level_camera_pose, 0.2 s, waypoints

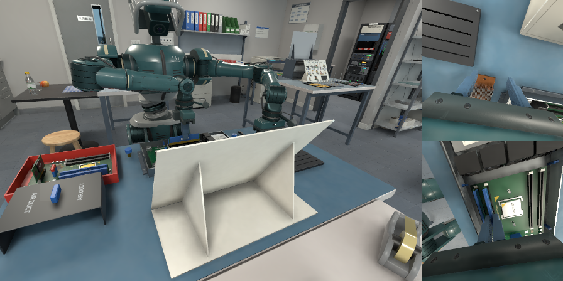R -92 358 753, 0 100 1, 43 0 -90, 5. L 229 363 691, -1 100 1, -90 0 -43, 63. Base. Camera 419, 2 44 90, 100 -5 0
R477589438500600501543500410005 L557591423499600501410500457063 B500500500

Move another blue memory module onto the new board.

R477591438500600501543500410000
